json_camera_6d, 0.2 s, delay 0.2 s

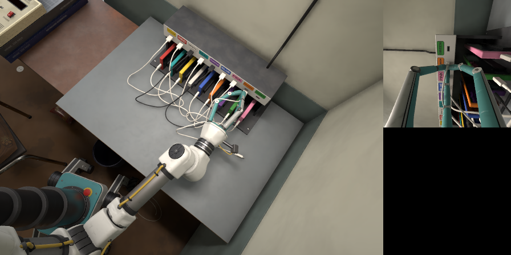R 165 -110 782, 57 -78 25, -44 -4 90, 2, tips 0 -8 199, 7 7 199, -4 3 198. Base. Camera 841, 8 -31 -95
{"arm": {"position": [0.165, -0.110, 0.782], "rotation": [0.692, 0.623, 0.363, -0.437, -0.039, 0.899], "gripper": 0.002, "thumb": [0.000, -0.008, 0.199], "index": [0.007, 0.007, 0.199], "middle": [-0.004, 0.003, 0.198]}, "base": [0.000, 0.000, 0.000]}

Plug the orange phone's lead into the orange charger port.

{"arm": {"position": [0.165, -0.111, 0.782], "rotation": [0.676, 0.650, 0.348, -0.419, -0.048, 0.907], "gripper": 0.003, "thumb": [0.000, 0.004, 0.195], "index": [-0.007, -0.004, 0.193], "middle": [0.008, -0.005, 0.193]}, "base": [0.000, 0.000, 0.000]}
